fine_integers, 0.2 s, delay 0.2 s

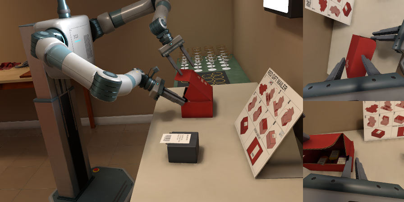R 640 -26 97, 79 20 -57, 9 -97 -22, 14. L 648 100 231, 50 4 -87, -75 -49 -45, 65. Base. Camera 949 -1344 632, -31 88 -36, 95 29 -11
64022,-2619,9718,-25942,322,-13035,1385,64781,9959,23130,-24069,13918,-6083,6544,0,0,0

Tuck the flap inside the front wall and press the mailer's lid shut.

64003,-2601,9068,-26135,256,-12873,1379,65015,10092,23021,-24074,13915,-6084,6551,-4,3,3
